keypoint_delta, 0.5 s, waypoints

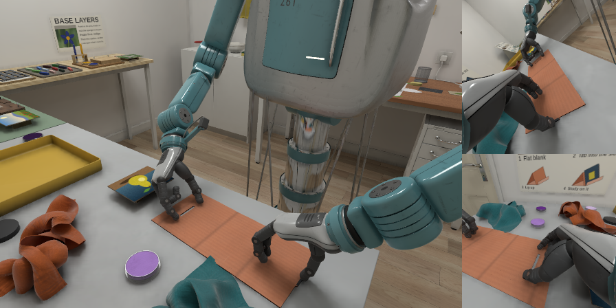R -91 403 508, 51 76 -41, -62 -1 -78, 38, tips 16 10 125, 15 82 126, 6 44 74. L 101 399 354, -14 99 7, 87 16 -47, 57, tips 15 -8 124, 21 -80 125, 4 -80 125. Base. Camera 420, 1 47 88, 100 -2 0

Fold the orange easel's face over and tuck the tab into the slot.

R502510500496501500501502507t492505499i498505500m500500500 L494477505484498509510501495t501489500i500500500m500500500 B500500500
